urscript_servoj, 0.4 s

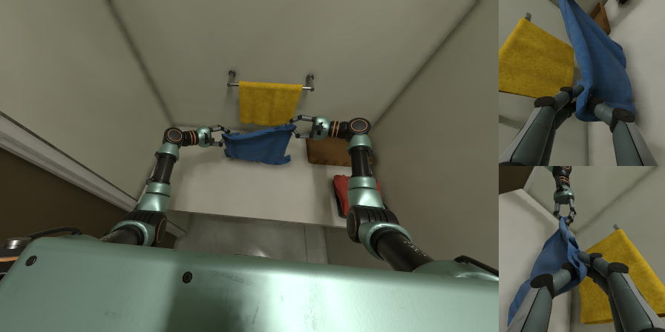R joints 30 12 71 83 -79 -37, 644 -116 309, 31 91 -25, 64 -1 77, 0, tips 0 -6 146, 12 2 147, -12 6 148. L joints 19 12 80 70 -63 -41, 645 153 228, 55 -74 -40, -56 3 -83, 0, tips 0 7 146, 12 -4 148, -12 -4 146. Torso joints 842. Base. Head 5 57. Camera 124 6 790, 54 5 -84, 9 -100 0
servoj([0.5275, 0.2071, 1.2413, 1.4445, -1.3738, -0.6515]) # right
rq_move(255) # right
set_thumb([0.000, -0.006, 0.146]) # right
set_index([0.012, 0.002, 0.147]) # right
set_middle([-0.012, 0.006, 0.148]) # right
servoj([0.3260, 0.2179, 1.3943, 1.2218, -1.1033, -0.7077]) # left
rq_move(255) # left
set_thumb([0.000, 0.007, 0.146]) # left
set_index([0.012, -0.004, 0.148]) # left
set_middle([-0.012, -0.004, 0.146]) # left
set_torso([0.842])
set_base([0.000, 0.000, 0.0000])
set_head([0.0867, 0.9946])

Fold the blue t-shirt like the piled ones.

servoj([0.4069, 0.2210, 1.3283, 1.4419, -1.3863, -0.8279]) # right
set_thumb([0.000, 0.025, 0.126]) # right
set_index([0.012, -0.021, 0.133]) # right
set_middle([-0.012, -0.021, 0.133]) # right
servoj([0.2046, 0.2305, 1.4393, 1.2730, -1.0728, -0.9069]) # left
set_thumb([0.000, -0.023, 0.126]) # left
set_index([0.012, 0.023, 0.133]) # left
set_middle([-0.012, 0.018, 0.134]) # left
set_base([0.000, 0.000, -0.0003])
